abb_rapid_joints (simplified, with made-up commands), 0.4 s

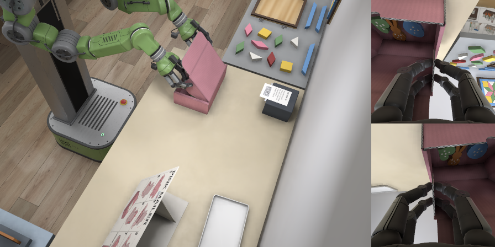R joints -15 -20 72 62 11 -81 -49, 644 -97 141, 73 -1 -68, 4 100 4, 0, tips 19 -6 146, 18 7 146, -18 8 146, -18 -5 146. L joints -14 -17 66 68 13 -84 -49, 644 106 142, 74 1 -68, -5 100 -4, 0, tips 18 7 146, 18 -6 146, -18 -7 146, -18 6 146. Torso joints 665. Base. Camera 939 -876 1179, -19 50 -85, 92 39 2
T_ROB_R: MoveAbsJ [-15.2,-19.9,72.4,62.1,11.0,-81.4,-48.6], v10, fine, tool0;
T_ROB_R: g_MoveTo 0.0;
T_ROB_R: Set_thumb [18.5,-6.2,145.9];
T_ROB_R: Set_index [18.4,6.9,146.1];
T_ROB_R: Set_middle [-18.4,7.9,145.7];
T_ROB_R: Set_ring [-18.4,-5.2,146.3];
T_ROB_L: MoveAbsJ [-14.0,-17.4,66.3,68.0,12.7,-83.8,-49.0], v10, fine, tool0;
T_ROB_L: g_MoveTo 0.0;
T_ROB_L: Set_thumb [18.2,7.5,145.7];
T_ROB_L: Set_index [18.4,-5.7,145.9];
T_ROB_L: Set_middle [-18.4,-6.8,146.1];
T_ROB_L: Set_ring [-18.4,6.3,146.4];
Set_torso [665.3];
Set_base [0.0,0.0,0.0];

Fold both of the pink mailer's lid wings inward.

T_ROB_R: MoveAbsJ [-14.9,-16.8,73.8,58.8,13.9,-86.6,-47.6], v40, fine, tool0;
T_ROB_R: Set_thumb [18.6,8.9,138.4];
T_ROB_R: Set_index [18.4,-14.4,134.6];
T_ROB_R: Set_middle [-18.4,-13.7,134.0];
T_ROB_R: Set_ring [-18.4,16.8,134.0];
T_ROB_L: MoveAbsJ [-13.8,-14.4,68.1,64.5,15.8,-89.6,-47.5], v40, fine, tool0;
T_ROB_L: Set_thumb [18.3,-7.2,138.0];
T_ROB_L: Set_index [19.4,13.5,135.8];
T_ROB_L: Set_middle [-17.4,15.9,133.3];
T_ROB_L: Set_ring [-17.4,-15.7,133.4];
Set_base [0.1,0.0,0.0];
